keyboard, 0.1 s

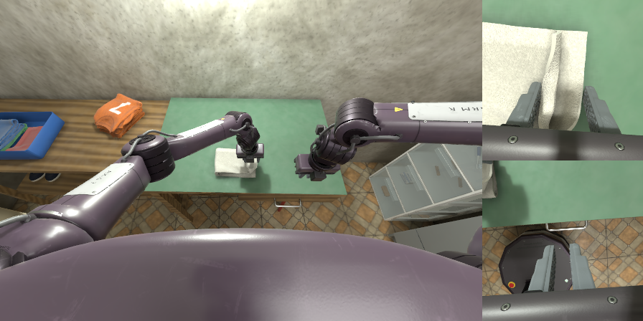R 213 546 258, 0 99 14, 100 0 -1, 16. L 48 715 411, 12 98 14, 99 -11 -6, 47. Base. Head 0 60. Camera 759, 0 87 50, 100 0 0

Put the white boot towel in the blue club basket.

L> d3 z10
